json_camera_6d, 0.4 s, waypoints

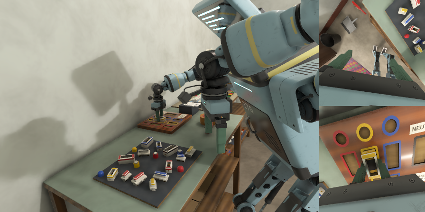R 4 84 1378, 9 95 29, 55 -29 78, 33. L 155 91 571, 8 95 30, -2 -30 95, 110. Base. Camera 539, -9 -95 -30
{"right": {"position": [0.004, 0.084, 1.378], "rotation": [-0.832, -0.092, 0.548, 0.549, -0.290, 0.784], "gripper": 0.033}, "left": {"position": [0.155, 0.091, 0.571], "rotation": [-0.996, 0.088, 0.005, -0.022, -0.300, 0.954], "gripper": 0.110}, "base": [0.000, 0.000, 0.000]}

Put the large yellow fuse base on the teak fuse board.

{"right": {"position": [0.004, 0.090, 1.380], "rotation": [-0.831, -0.091, 0.548, 0.549, -0.290, 0.784], "gripper": 0.024}, "left": {"position": [0.155, 0.091, 0.571], "rotation": [-0.996, 0.088, 0.005, -0.022, -0.300, 0.954], "gripper": 0.110}, "base": [0.000, 0.000, 0.000]}
